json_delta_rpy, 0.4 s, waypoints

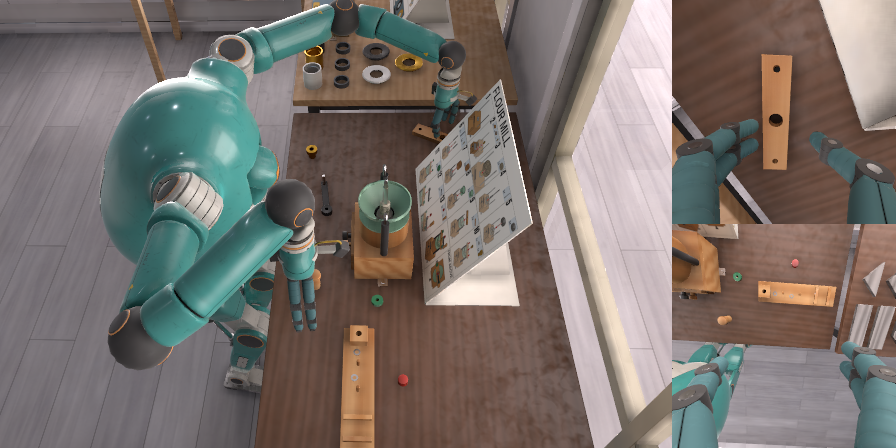R 296 -391 340, 0 1 -100, 13 -99 0, 124, tips 0 -71 146, 12 70 146, -12 70 147. L 613 334 70, 1 -1 -100, -48 -88 1, 56, tips 0 37 145, 12 -36 146, -12 -36 146. Base. Camera 414 -934 1221, -6 62 -79, 100 5 -3

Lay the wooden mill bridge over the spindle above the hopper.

{"right": {"position": {"x": -0.3, "y": -0.1, "z": 0.1}, "thumb": {"thumb_x": 0.0, "thumb_y": 0.3, "thumb_z": 0.2}, "index": {"index_x": 0.0, "index_y": -0.7, "index_z": 0.5}, "middle": {"middle_x": 0.0, "middle_y": 0.1, "middle_z": -0.1}}, "left": {"position": {"x": 9.5, "y": 6.6, "z": -7.4}, "rotation": {"roll": 0.3, "pitch": -0.8, "yaw": 0.1}, "thumb": {"thumb_x": 0.0, "thumb_y": -0.1, "thumb_z": 0.0}, "index": {"index_x": 0.0, "index_y": -0.3, "index_z": 0.0}, "middle": {"middle_x": 0.0, "middle_y": -0.3, "middle_z": 0.0}}, "base": {"forward": 0.1, "left": 0.0, "turn_left": 0.0}}
